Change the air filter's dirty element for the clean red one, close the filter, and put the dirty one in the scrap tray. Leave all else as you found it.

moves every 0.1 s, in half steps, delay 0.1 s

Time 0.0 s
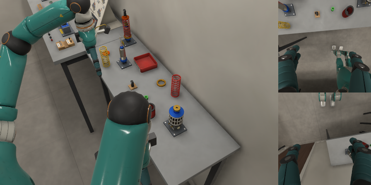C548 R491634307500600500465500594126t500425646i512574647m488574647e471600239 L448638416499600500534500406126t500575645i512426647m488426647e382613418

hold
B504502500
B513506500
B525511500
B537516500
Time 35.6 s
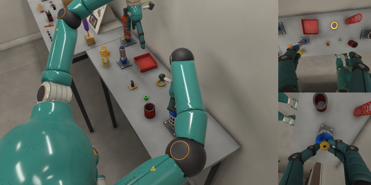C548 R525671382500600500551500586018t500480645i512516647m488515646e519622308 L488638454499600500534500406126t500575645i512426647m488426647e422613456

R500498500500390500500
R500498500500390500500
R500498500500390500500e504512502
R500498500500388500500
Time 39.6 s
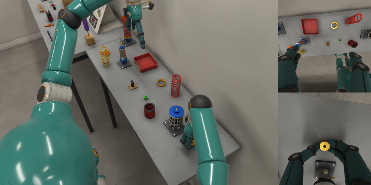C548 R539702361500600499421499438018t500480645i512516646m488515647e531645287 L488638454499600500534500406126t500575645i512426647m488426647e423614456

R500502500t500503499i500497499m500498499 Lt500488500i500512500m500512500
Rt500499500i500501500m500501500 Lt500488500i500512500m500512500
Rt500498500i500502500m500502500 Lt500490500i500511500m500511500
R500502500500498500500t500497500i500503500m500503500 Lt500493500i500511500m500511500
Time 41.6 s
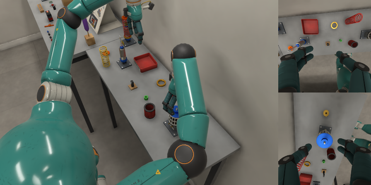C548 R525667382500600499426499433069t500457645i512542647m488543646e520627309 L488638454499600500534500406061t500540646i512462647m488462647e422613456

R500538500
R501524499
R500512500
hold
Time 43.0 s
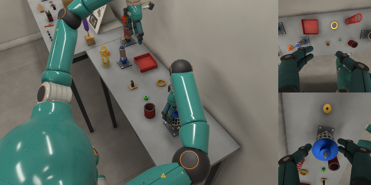C548 R525683383500600499425499433068t500457645i512542647m488543646e523635308 L488638454499600500534500406060t500539646i512462647m488462647e423613456

hold
hold
Rt500504500i500496500m500496500
Rt500505500i500495500m500495500
Rt500505500i500495500m500495500
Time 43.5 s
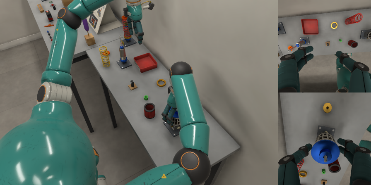C548 R525685383500600500426499433065t500458645i512540647m488541646e524636308 L488638454499600500534500406060t500539646i512462647m488462647e423613456

Rt500505500i500495500m500495500
Rt500505500i500495500m500495500
Rt500505500i500495500m500495500
Rt500501500i500495500m500495500
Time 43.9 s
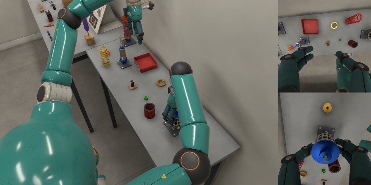C548 R525685383500600500425499433053t500464646i512535647m488535647e524636308 L488638454499600500534500406060t500539646i512462647m488462647e423613456

Rt500503500i500498500m500498500
Rt500510498i500494499m500494499
Rt500516496i500490498m500490498
R500498500t500517496i500489498m500489498 L501500499
R500488500i500487497m500487497 L506504489500502500500
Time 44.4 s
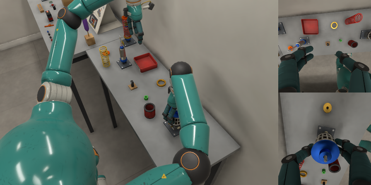C548 R525685383500600500425499433051t500466645i512534647m488534647e524636308 L488638454499600500534500406060t500539646i512462647m488462647e423613456

R500474500m500487498 L512510475500504500500e513506502
R500458500 L523516451500508500500
R500446500e488468505 L535524432500512500500
R500440500e486466505 L543528417500518500500
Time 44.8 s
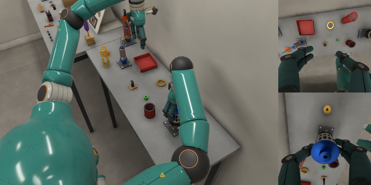C548 R525678383499600500426499433050t500466645i512533646m488534647e523633309 L492641447499600500529500404060t500539646i512462647m488462647e425614456

R500442500e486470508 L546530409500520500500
R500444500e486472508 L548532407499522499500
R499446496e487472504 L548532407499524499500
R498458480e496476484 L548532407500526500500
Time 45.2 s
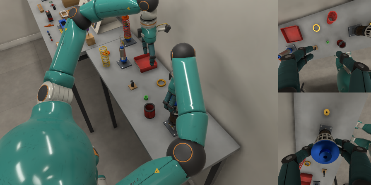C548 R525665383500600500425499433050t500466645i512533646m488534647e520626310 L502647427499600500514500401060t500539646i512462647m488462647e435611452

R500470456e506474454 L546532406500526500500
R499482428e517476424 L546532406499524499500
R498492407e524486405 L548532407499524499500
R499498398e523496398 L548532407499522499500
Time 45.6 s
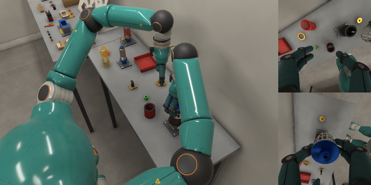C548 R525659371500600500426500433050t500466645i512533646m488534647e521621301 L513655406499600501494501400060t500539646i512462647m488462647e448610444

R498502401e517502400 L546536409499522499500
R498504415e509504415 L540538420500518500500
R497504432 L534540433500514500500
R499502452 L522542456499510499500
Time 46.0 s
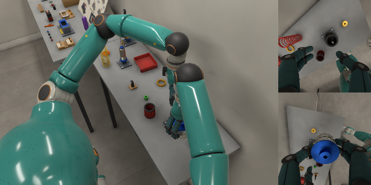C548 R524660350500600500425500433050t500466645i512533646m488534647e525621280 L522663387499600501480501402060t500539646i512462647m488462647e462610433

R498500472 L512542478
R498500489 L505536493499502499500
R500500497 L500526500
L500512500500500500500
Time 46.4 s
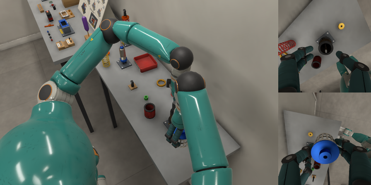C548 R524660345500600500426500433050t500466645i512533646m488534647e525622273 L524671383500600500476500403060t500539646i512462647m488462647e467614430

L500504500
hold
hold
hold
L499508496
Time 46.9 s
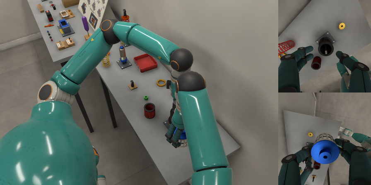C548 R524660345499600500425499433050t500466645i512533646m488534647e525622273 L524672383499600500476500403060t500539646i512462647m488462647e467614430

L499520493
L500534494
L500540497e504508502
L499534499
